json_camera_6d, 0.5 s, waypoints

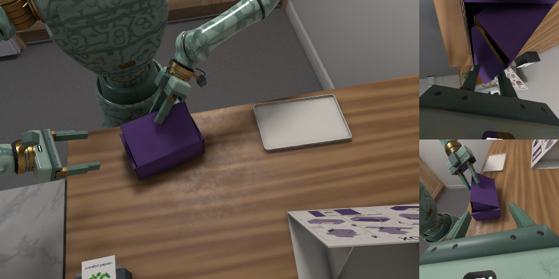R -285 25 781, 78 -9 62, 46 75 -47, 84. L -143 -67 904, -49 82 28, 39 50 -77, 41. Base. Camera 876, -2 -51 -86
{"right": {"position": [-0.285, 0.025, 0.781], "rotation": [0.427, -0.651, -0.627, 0.462, 0.754, -0.468], "gripper": 0.084}, "left": {"position": [-0.143, -0.067, 0.904], "rotation": [0.776, 0.271, 0.569, 0.391, 0.501, -0.772], "gripper": 0.041}, "base": [0.000, 0.000, 0.000]}

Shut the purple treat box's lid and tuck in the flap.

{"right": {"position": [-0.285, 0.025, 0.781], "rotation": [0.427, -0.651, -0.628, 0.462, 0.754, -0.467], "gripper": 0.084}, "left": {"position": [-0.148, -0.064, 0.928], "rotation": [0.818, 0.325, 0.475, 0.355, 0.364, -0.861], "gripper": 0.056}, "base": [0.000, 0.000, 0.000]}
